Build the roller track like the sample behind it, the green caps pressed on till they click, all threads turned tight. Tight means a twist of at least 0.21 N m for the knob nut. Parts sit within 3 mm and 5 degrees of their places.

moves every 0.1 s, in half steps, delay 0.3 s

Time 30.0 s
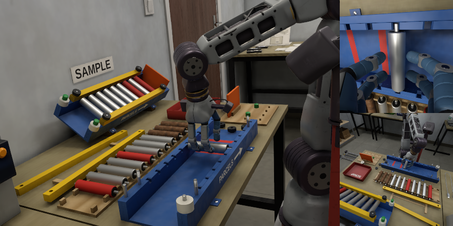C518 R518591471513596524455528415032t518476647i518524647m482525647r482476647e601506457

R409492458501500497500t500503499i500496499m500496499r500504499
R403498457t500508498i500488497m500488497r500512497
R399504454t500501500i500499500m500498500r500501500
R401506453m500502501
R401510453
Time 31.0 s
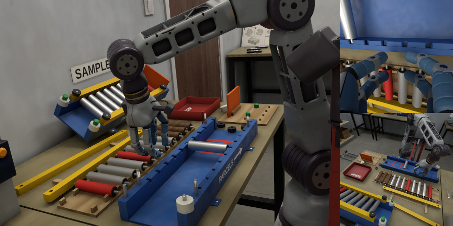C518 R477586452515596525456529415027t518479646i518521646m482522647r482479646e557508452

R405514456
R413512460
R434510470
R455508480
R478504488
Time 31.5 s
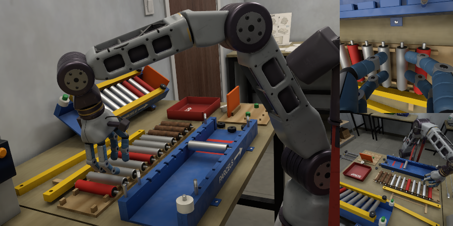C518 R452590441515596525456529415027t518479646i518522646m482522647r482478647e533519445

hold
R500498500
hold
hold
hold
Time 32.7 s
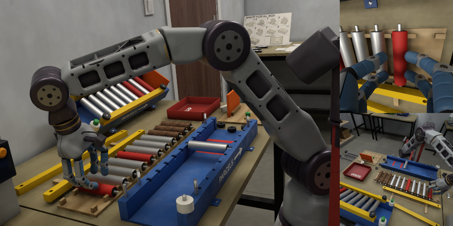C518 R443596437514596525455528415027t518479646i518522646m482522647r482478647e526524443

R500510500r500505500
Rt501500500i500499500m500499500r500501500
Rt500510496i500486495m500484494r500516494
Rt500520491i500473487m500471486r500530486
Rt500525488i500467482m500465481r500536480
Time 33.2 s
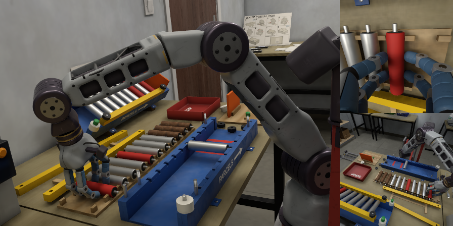C518 R443601437514596525455528415024t519480647i518520647m482520647r482480647e525524443

R500500500
R503484501t500524488i500467482m500465481r500536480
R508462504498500501500t500525488i500466482m500464480r500536480
R531440518492500503500r500537480
R556432532489500505500i500465481r500537479
R579438546486500507500
R591452552484500508500
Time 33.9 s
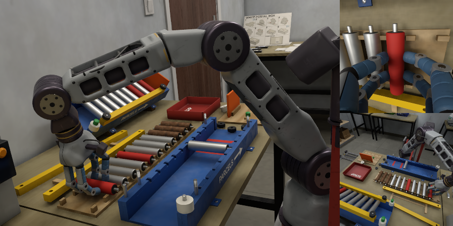C518 R445597438514596524455528415020t519482645i518518645m482518646r482482646e529521445

R597464558484500508500
R600474558484500508500
R601480560481500508500
R602484559481500508500
R602488559482500510500
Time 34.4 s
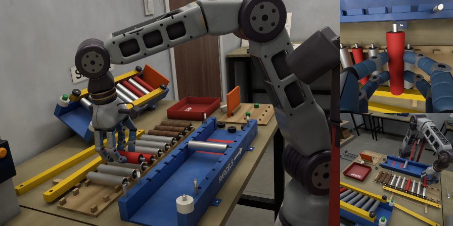C518 R466584450507599511454513412019t519482645i518518645m482518646r482482646e558508454

R601492557484500508500
R600496558484500508500
R601502560483500507500i500466482r500536480
R601506560481500508500
R600510558482500510500
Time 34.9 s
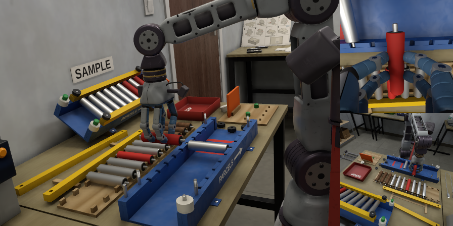C518 R492581464498600495453494412019t519482645i518518645m482518646r482482646e588505456

R596520556484500508500
R587528550486500507500
R561534536491500504500
R535532520496500501500
R516520509
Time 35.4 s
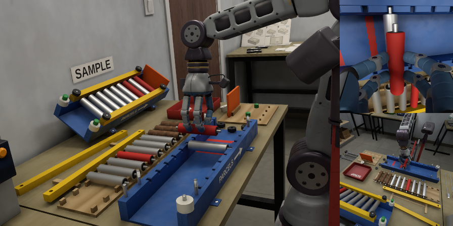C518 R516584478490597479454476414019t519482645i518518645m482518646r482482646e605507445

hold
R498500501
hold
R500502500
R500510500
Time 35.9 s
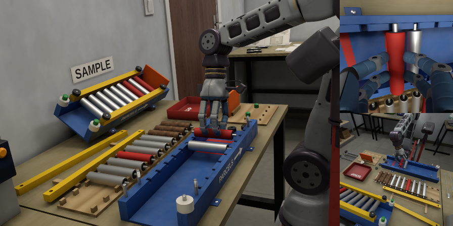C518 R523589482489596475455473415019t519482645i518518645m482518646r482482646e604507443

R498520501501498502500
R497522499
R500520500
R500514500
R500512500t500519492i500474488m500472487r500528487
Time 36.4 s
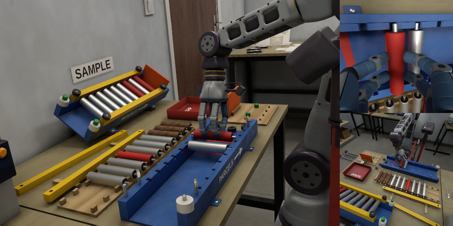C518 R523592482488596475456473415019t519482645i518518645m482518646r482482646e604507443

Rt500506498i500490497m500490497r500510497
R498504501t500499500i500500501m500500501r500500501
Ri500501500m500501500r500499500
hold
R500502500t500499500i500500499m500500499r500500499
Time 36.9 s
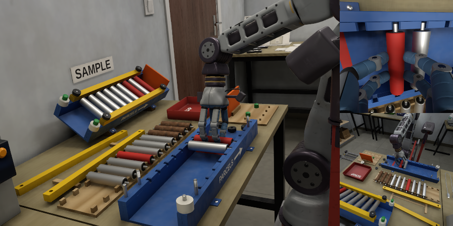C518 R523595482488596476456473415021t519481646i518519646m482519646r482481646e603507444

hold
hold
Ri500499500
Rt500501500m500499500
Ri500498500
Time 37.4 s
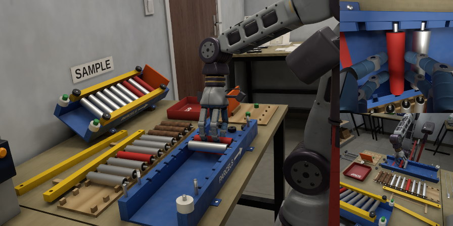C518 R523595482488596476456473415025t519479646i518521646m482521646r482479646e603507444

R500498500
R500484500i500498499m500498499
R499466498r500501500
R492448496m500499500
R479444490503500498500t500499500i500502501m500502501r500499500
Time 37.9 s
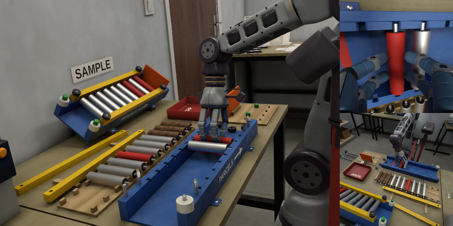C518 R523595482488596476456473415025t519479646i518520646m482521646r482479646e603507443

R453454476508500494500i500503501m500503501r500498500
R424472462513500491500
R405488453518500490500t500499501
R402498451518500490500i500501501r500500501
R402504451519500492500
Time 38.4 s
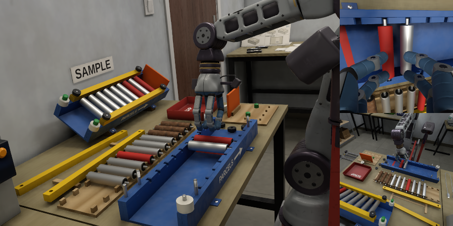C518 R516583479491597480455478414025t519479646i518521646m482521646r482479646e603506448

R402508451519500492500
R402510451519500492500
R402512451518502490500
R402514451518502490500
R402516451518500490500
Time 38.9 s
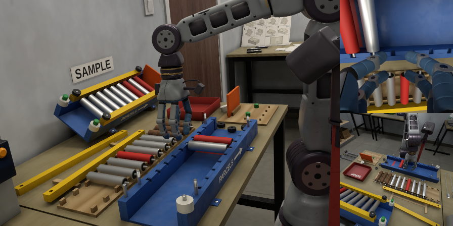C518 R492584467500600497454497411028t519478647i518522647m482522646r482478647e581505457

R403518452517500493500
R403520452517500493500
R407518454518500490500
R413518457516500492500
R433516465513500494500
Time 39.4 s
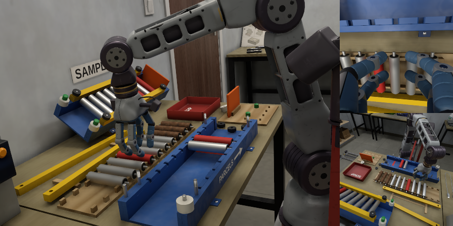C518 R467587455508599513454515413028t519478647i518522647m482522646r482478647e551510454

R456510477508500497500
R479504490
R493502497
R500500500500500500500
R500500500
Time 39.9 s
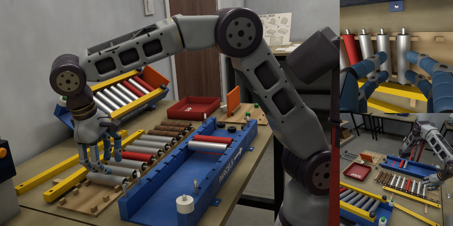C518 R449591447514596524455528415028t519478647i518522647m482522646r482478647e533519448

hold
R500502500
R498514501
R498528504
R498536504
R499534503
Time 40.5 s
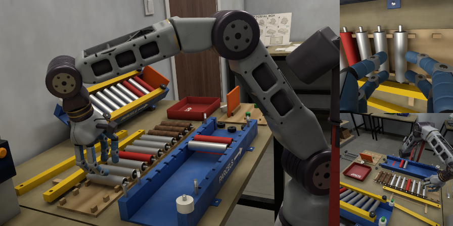C518 R449591447514596524455528415028t519478647i518522647m482522646r482478647e532519448

R500532500
R500526500t500502500i500498500m500499500r500503500
R499518498t500505500i500495500m500495500r500505500
R500510500i500495500
Rt500501500i500499500m500499500r500502500
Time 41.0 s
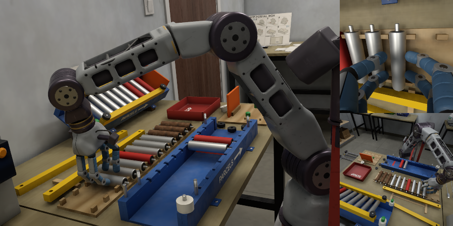C518 R449600447514596524455528415028t519478647i518522647m482522646r482478647e531520448

R500504500t500511496i500487495m500488495r500516494
Rt500519492i500475489m500476490r500527488
Rt500521491i500472487m500473488r500530486
R500500500t500519491i500474488m500475489r500528487
R502484499t500519492
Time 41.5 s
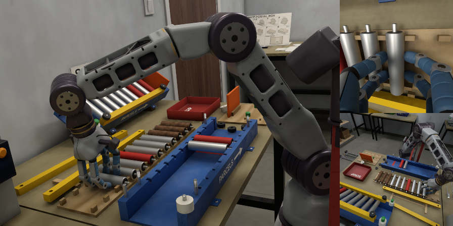C518 R449601447514596524455528415022t519481647i518519647m482519646r482481647e531520448

R506464501
R528442505
R552432513
R579440517
R594458521
R605474523
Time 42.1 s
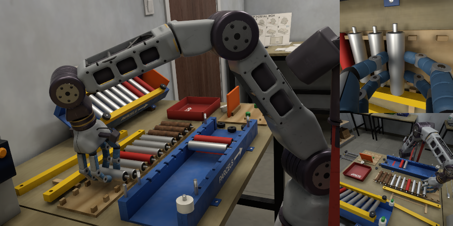C518 R452593448514596524455528415021t519482646i518519646m482519646r482482647e537516449

R608484524
R608492524
R608496524
R608502524
R606506525
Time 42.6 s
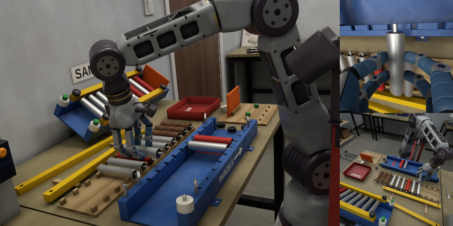C518 R477585454514596524455528415021t519482646i518519646m482519646r482482647e563507454

R603510524
R594514521
R571518515
R544518509
R519512504
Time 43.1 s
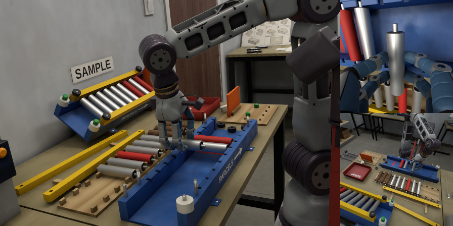C518 R504587460514596524455528415021t519482646i518519646m482519646r482482647e589505457

hold
hold
hold
R500510500
R501520502501498502500
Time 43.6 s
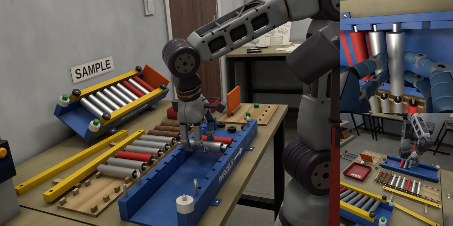C518 R512590461514596524455528415021t519482646i518519646m482519646r482482647e594505458

R501524502
R500520500
R500516500
R500510500t500514494i500480492m500481492r500521491
R500506500t500505499i500493498m500493498r500508498
Rt500499500i500501500m500501500r500499500
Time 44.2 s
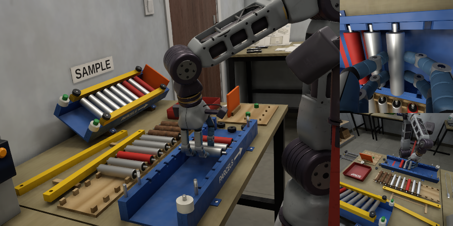C518 R513594461514596525455528415021t519482646i518519646m482519646r482482647e593505458

hold
hold
Rt500499500i500501500m500500499r500500499
Rm500501500r500499500
Rt500499500i500501500
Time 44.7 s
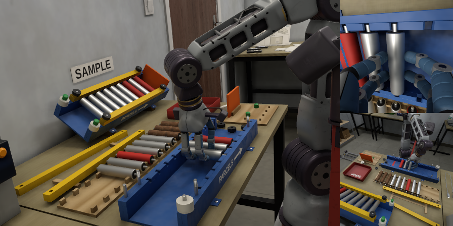C518 R513595461513596525455528415025t519480647i518521647m482521646r482480647e593505458

Rm500501500r500499500
hold
Rr500499500
Rt500499500r500499500
hold
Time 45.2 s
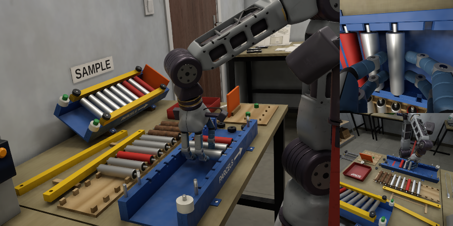C518 R513595461513596525455528415027t519478647i518522647m482522646r482479647e593505458

R500498500
R500484500
R497468499
R490458499
R477458498
R447468497m500500501
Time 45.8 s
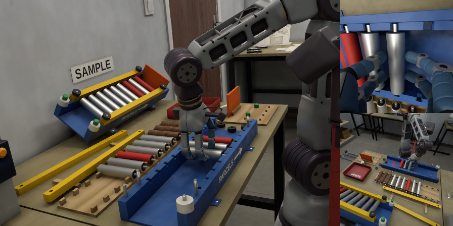C518 R513593461513596525455528415028t519477647i518522647m482522646r482478647e594505458

R418482493t500501500
R401496492
R395504491
R393508492500500500500
R393512492
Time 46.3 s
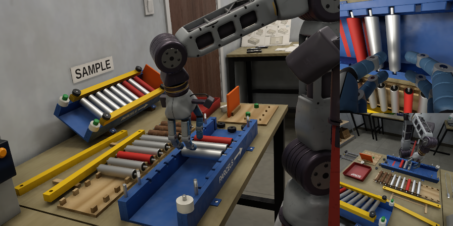C518 R500586460514596524455528415028t519478647i518522647m482523647r482478647e581505456

R395514491
R395514491500500500500
R401514492
R409516494
R431512494
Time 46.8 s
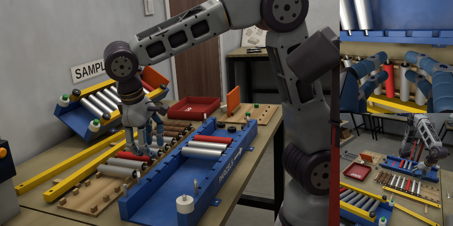C518 R473588458514596524456528415027t519478647i518522647m482522647r482478647e553509453

R452508496
R477502498
R493502500
hold
hold
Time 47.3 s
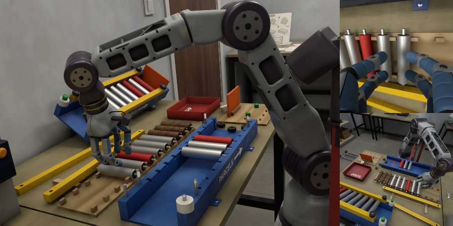C518 R455591457515596524456528415027t519478647i518522647m482522647r482478647e538516452

R497514499
R496528501
R498536501
R501534502
R500532500500502500500
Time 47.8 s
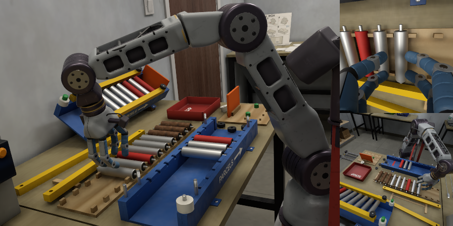C518 R454594457514596524456528415027t519478647i518522647m482522647r482478647e537516452

R500528500t500502500i500498500m500497500r500502500
R500518500t500505500i500495500m500494500r500506500
R500510500i500495500
Rt500507497i500490496m500490496r500510496
Rt500517493i500478490m500477490r500523490
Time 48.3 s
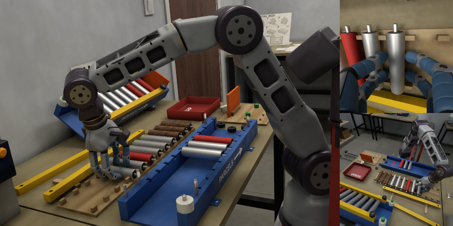C518 R454601457515596524455528415025t519480647i518521647m482521647r482479647e536517452

Rt500521490i500472486m500471485r500529485
Rm500472486r500528486
R500498500t500522490i500472487m500471486r500530486
R502484499t500523490i500470486m500470485r500531485
R509464499t500523489i500469485m500469484r500532484
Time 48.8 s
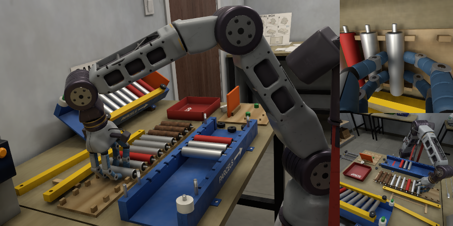C518 R454601457515596524455528415021t519481646i518518646m482518646r482481646e536517452

R531442496
R556430494
R581436491
R597454490
R607470491
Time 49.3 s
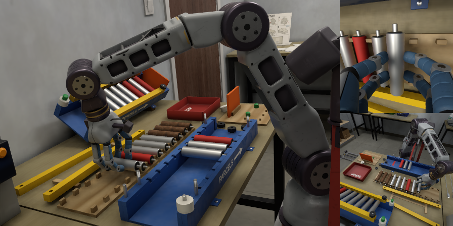C518 R460591457514596524455528415020t519482646i518518646m482518646r482481646e543513452

R609482490
R610492488
R610500488
R606510489
R595518491
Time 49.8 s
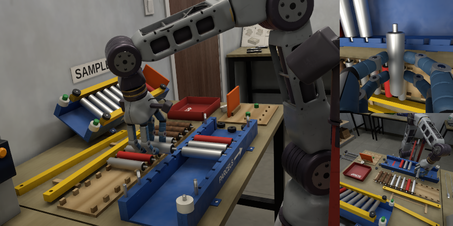C518 R486584454514596524455528415020t519482646i518518646m482518646r482481646e569506454

R568524493
R538526496
R515518497
hold
hold
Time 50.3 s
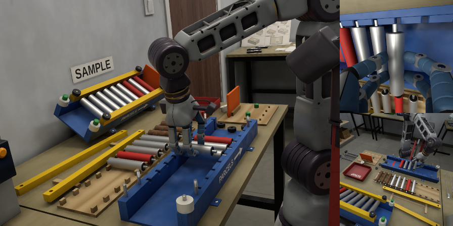C518 R507589452514596524455528415020t519482646i518518646m482518646r482481646e587505457

hold
R500510500500498500500
R501520502
R500524500500498500500
R500520500
R500516500
